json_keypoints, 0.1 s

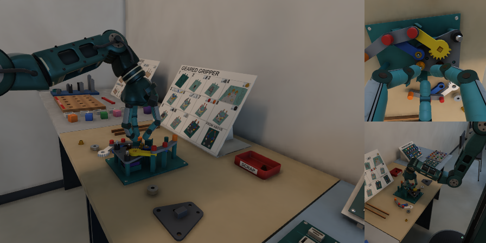R 456 -49 89, 0 0 -100, -64 77 0, 20, tips 0 -17 152, 16 9 151, -17 10 152. Base. Camera 87 -487 318, 75 58 -31, 63 -77 7
{"arm": {"points": [456.1, -49.5, 208.9, 468.7, -64.7, 88.9, 443.4, -34.0, 88.9], "thumb": [0.0, -17.2, 151.7], "index": [15.5, 9.0, 151.5], "middle": [-16.8, 9.7, 152.3]}, "base": [0.0, 0.0, 0.000]}

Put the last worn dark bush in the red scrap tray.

{"arm": {"points": [433.4, -41.7, 206.8, 446.5, -56.4, 86.8, 420.2, -26.7, 86.8], "thumb": [0.0, -17.9, 152.0], "index": [15.7, 9.1, 152.5], "middle": [-15.6, 9.6, 152.2]}, "base": [0.1, 0.0, 0.000]}
